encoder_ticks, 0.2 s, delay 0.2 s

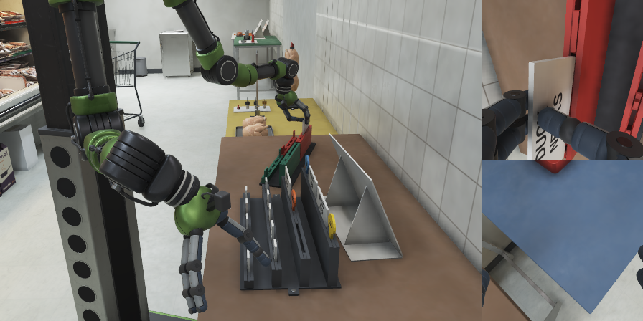R joints 47 1 104 49 -88 63, 493 -501 214, 51 -27 -81, -46 -89 0, 126, tips 0 -75 146, 12 74 147, -12 74 147. L joints 58 23 67 -8 -90 -61, 422 678 123, 55 3 -83, -83 8 -55, 0, tips 0 -11 134, 12 -23 150, -12 -23 150. Torso joints 838. Base. Camera 666 -1011 622, -27 89 -37, 96 28 -2
2583,2063,3233,2604,1045,2769,126,0,-75,146,12,74,147,-12,74,147,2710,2309,2814,1962,1022,1356,0,0,-11,134,12,-23,150,-12,-23,150,838,0,0,2048

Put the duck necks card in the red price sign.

2584,2063,3233,2604,1045,2769,126,0,-75,146,12,74,147,-12,74,147,2708,2303,2816,1961,1027,1359,1,0,-15,132,12,-18,148,-12,-18,148,838,0,0,2048
